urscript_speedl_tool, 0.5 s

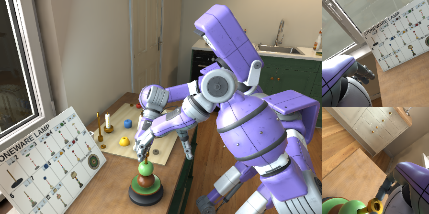R -45 537 693, -16 99 5, -25 1 -97, 11, tips 18 28 107, 17 65 108, 6 44 68, -10 42 60. L 23 360 475, 0 100 0, 100 0 -9, 96, tips 15 12 123, 21 -106 124, 4 -106 125, -13 -107 122. Base. Camera 722, 1 44 90, 100 -3 0

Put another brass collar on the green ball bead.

speedl(in_tool([0.008, -0.001, 0.019, 0.00, 0.43, 0.00]), a=5) # right
rq_move(234) # right
set_thumb([0.000, 0.000, 0.000]) # right
set_index([0.000, 0.000, 0.000]) # right
set_middle([0.000, 0.000, 0.000]) # right
set_ring([0.000, 0.000, 0.000]) # right
speedl(in_tool([0.000, 0.000, 0.000, 0.00, 0.00, 0.00]), a=5) # left
rq_move(0) # left
set_thumb([0.000, 0.000, 0.000]) # left
set_index([0.000, 0.000, 0.000]) # left
set_middle([0.000, 0.000, 0.000]) # left
set_ring([0.000, 0.000, 0.000]) # left
set_base([0.000, 0.000, 0.000])
